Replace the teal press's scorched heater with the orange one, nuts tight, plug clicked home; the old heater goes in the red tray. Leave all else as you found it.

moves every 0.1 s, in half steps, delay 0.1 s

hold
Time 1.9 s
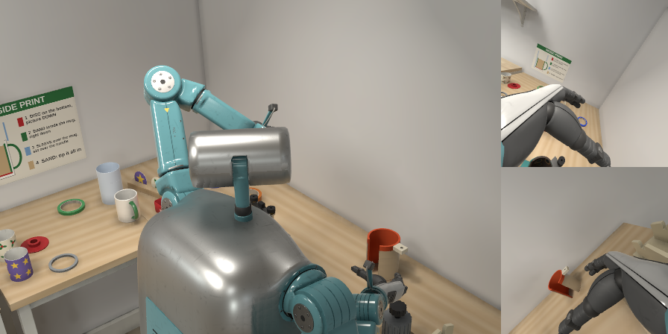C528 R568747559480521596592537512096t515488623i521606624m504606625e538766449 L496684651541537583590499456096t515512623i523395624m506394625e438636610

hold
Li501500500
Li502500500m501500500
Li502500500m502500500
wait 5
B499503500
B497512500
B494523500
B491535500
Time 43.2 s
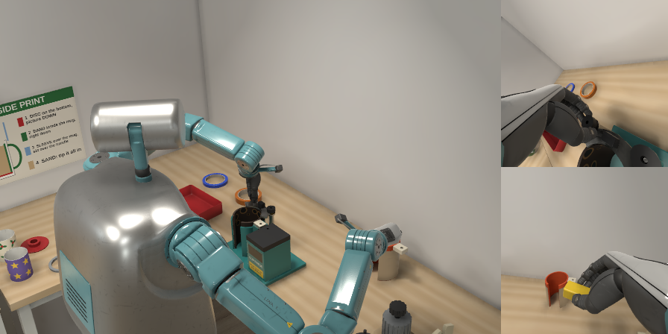C528 R570734574488576564591483538018t515529624i521563625m504563626e521727473 L489753671500600499524499403020t515472624i524437625m506437625e428687675

L500488500501380503500e575462439
L500490500502420501500e544480460
L502496501501466498500
hold
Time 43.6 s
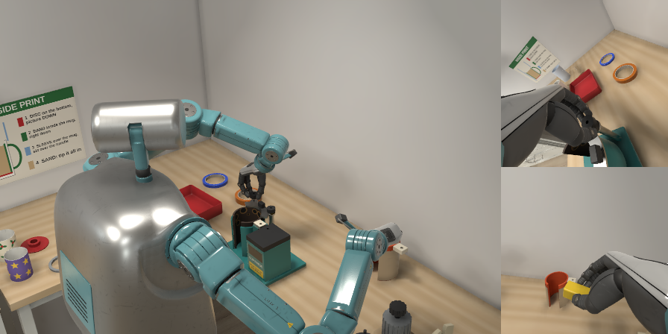C528 R570734574488576564591483538018t515529624i521563625m504563626e521727473 L490751670500600500580500441020t515472624i524437625m506437625e442682664

hold
L500500500
L502492496500502500500
L506478492500506500500
Rt502516496m500493497 L520472474500518500500e515472480
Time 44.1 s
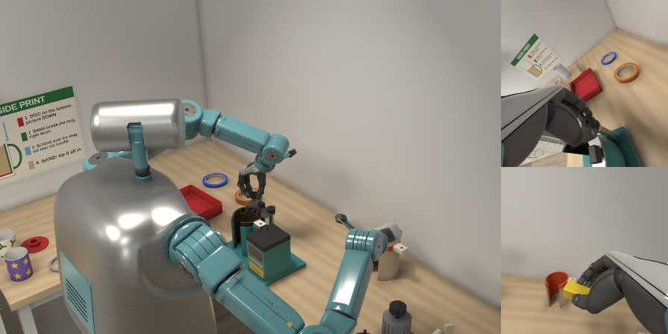C528 R570734574487576564591483538018t515529624i521563625m504563626e521727473 L490751670500600500581500441020t515472624i524437625m506437625e443681664

L543482447500538500500
L556494422500554500500
L554500408500560500500
L536500402500562500500
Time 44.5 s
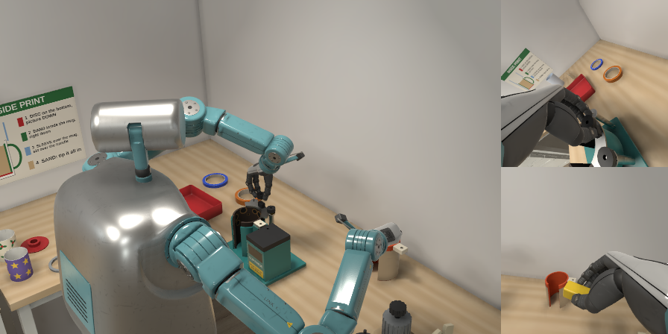C528 R570734574488576564591483538019t516529624i521563625m504563625e521727473 L497747660500600500564500423020t515472624i524437625m506437625e447677658

L509500399500562500500e513474475
L483500401500560500500
L463500405498554499500
L457502418498548499500
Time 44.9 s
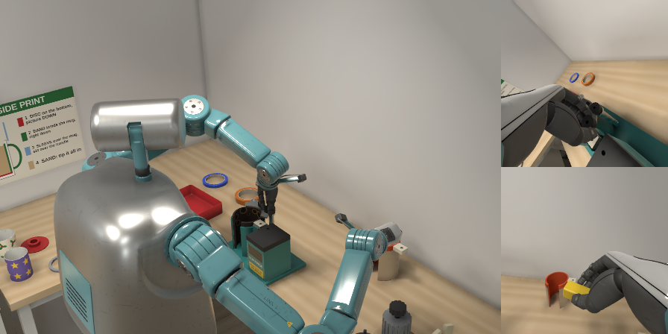C528 R570733574488576564591483538019t516529624i521563625m504563625e521726473 L500747640500600501525501403020t515472624i524437625m506437625e451673652

L461502435500540500500
L471512452499528502500
L482528472497514501500
L492536488
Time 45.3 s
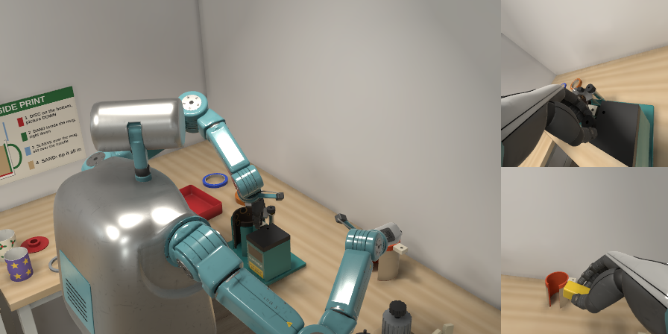C528 R570734574487576564591483538019t516529624i521563625m504563625e521727473 L492748625500600500496500400020t515472624i524437625m506437625e451671651

L497534497e510516493
L500524500500500500500
L502510501500502500500t502483495i499508498m500506498
Lt501491498i500504499m500503499
